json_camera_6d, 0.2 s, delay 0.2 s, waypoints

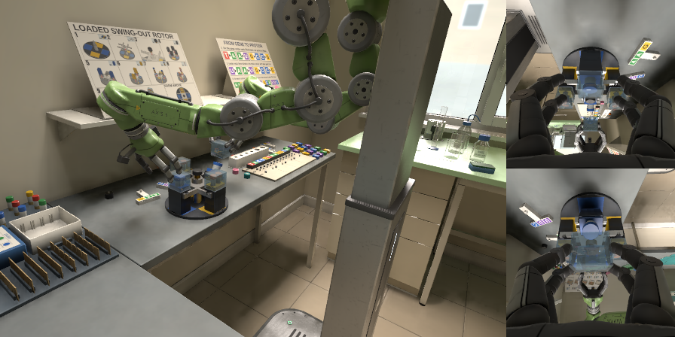R -113 -87 1142, -42 88 -23, 82 26 -52, 52, tips 18 -34 146, 18 35 146, -18 35 146, -18 -34 146. L -268 5 937, 23 68 70, -81 -26 52, 77, tips 18 47 146, 18 -46 146, -18 -47 147, -18 47 146. Base. Camera 527, 7 -93 -35
{"right": {"position": [-0.113, -0.087, 1.142], "rotation": [0.394, 0.409, 0.823, 0.817, 0.255, -0.517], "gripper": 0.052, "thumb": [0.018, -0.034, 0.146], "index": [0.018, 0.035, 0.146], "middle": [-0.018, 0.035, 0.146], "ring": [-0.018, -0.034, 0.146]}, "left": {"position": [-0.268, 0.005, 0.937], "rotation": [-0.537, 0.689, -0.487, -0.812, -0.264, 0.521], "gripper": 0.077, "thumb": [0.018, 0.047, 0.146], "index": [0.018, -0.046, 0.146], "middle": [-0.018, -0.047, 0.147], "ring": [-0.018, 0.047, 0.146]}, "base": [0.000, 0.000, 0.000]}

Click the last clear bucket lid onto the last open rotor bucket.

{"right": {"position": [-0.097, -0.057, 1.182], "rotation": [0.395, 0.407, 0.824, 0.818, 0.253, -0.517], "gripper": 0.037, "thumb": [0.018, -0.010, 0.139], "index": [0.018, 0.000, 0.134], "middle": [-0.018, 0.001, 0.135], "ring": [-0.018, 0.000, 0.135]}, "left": {"position": [-0.268, 0.005, 0.936], "rotation": [-0.539, 0.688, -0.486, -0.811, -0.268, 0.519], "gripper": 0.078, "thumb": [0.018, 0.047, 0.146], "index": [0.018, -0.046, 0.146], "middle": [-0.018, -0.047, 0.147], "ring": [-0.018, 0.047, 0.146]}, "base": [0.000, 0.000, 0.000]}
